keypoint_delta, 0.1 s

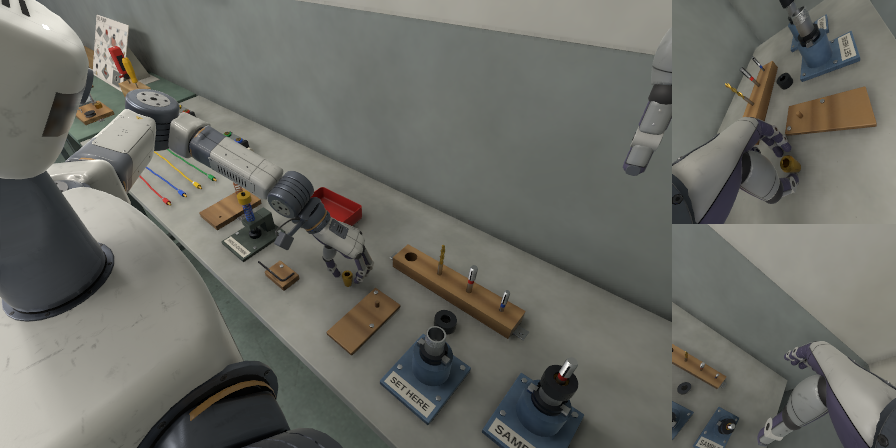R 272 189 309, 0 100 0, 71 0 71, 96, tips 15 -12 123, 21 106 124, 4 106 125, -13 107 122, -28 104 102. L -29 641 552, 0 100 0, -97 0 26, 32, tips 15 -24 124, 23 -71 125, 6 -71 125, -10 -40 65, -21 -39 59. Camera 674, -6 66 75, 100 8 0

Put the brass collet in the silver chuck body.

R500500500 L500500500505501499496500501t500495499i500503499m500503499r500500498l500500499
